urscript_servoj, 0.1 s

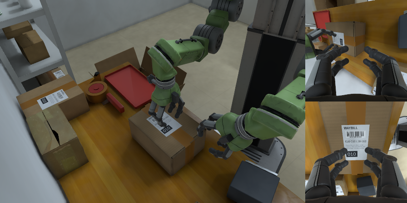R joints -3 -8 65 57 64 -153 -100, 513 -176 911, 0 0 -100, -98 22 0, 42, tips 18 -29 147, 18 30 147, -18 29 147, -18 -29 147. L joints -5 13 57 40 93 -142 -30, 556 11 968, -13 -56 -82, 19 80 -57, 37, tips 19 27 147, 18 -26 146, -18 -27 147, -18 27 147. Torso joints 711. Base. Camera 975 173 1536, -54 -48 -69, -61 79 -7
servoj([-0.0485, -0.1330, 1.1321, 1.0008, 1.1188, -2.6620, -1.7530]) # right
rq_move(170) # right
set_thumb([0.018, -0.029, 0.147]) # right
set_index([0.018, 0.030, 0.147]) # right
set_middle([-0.018, 0.029, 0.147]) # right
set_ring([-0.018, -0.029, 0.147]) # right
servoj([-0.0923, 0.2185, 0.9970, 0.6930, 1.6163, -2.4793, -0.5183]) # left
rq_move(180) # left
set_thumb([0.019, 0.027, 0.147]) # left
set_index([0.018, -0.026, 0.146]) # left
set_middle([-0.018, -0.027, 0.147]) # left
set_ring([-0.018, 0.027, 0.147]) # left
set_torso([0.711])
set_base([0.000, 0.000, 0.0000])

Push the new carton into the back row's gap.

servoj([-0.0485, -0.1333, 1.1313, 1.0016, 1.1182, -2.6615, -1.7536]) # right
set_index([0.018, 0.029, 0.147]) # right
servoj([-0.0922, 0.2110, 1.0033, 0.6957, 1.6184, -2.4816, -0.5159]) # left
rq_move(179) # left
set_index([0.018, -0.027, 0.147]) # left
set_base([0.000, 0.000, 0.0003])
